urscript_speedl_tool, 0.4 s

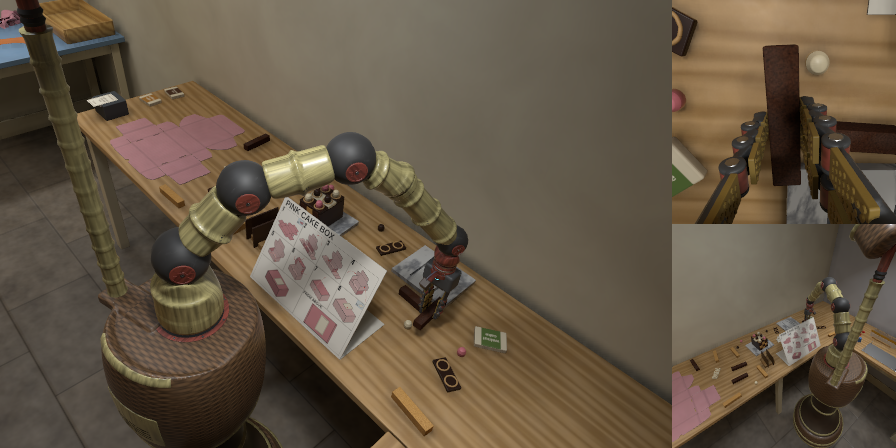R 361 1142 966, 0 100 0, -72 0 69, 28. Base. Camera 1222, 4 65 76, 100 -7 0

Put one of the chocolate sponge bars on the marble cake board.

speedl(in_tool([-0.159, 0.143, -0.009, 0.01, -0.01, 0.04]), a=5)
rq_move(202)
set_base([0.000, 0.000, 0.000])
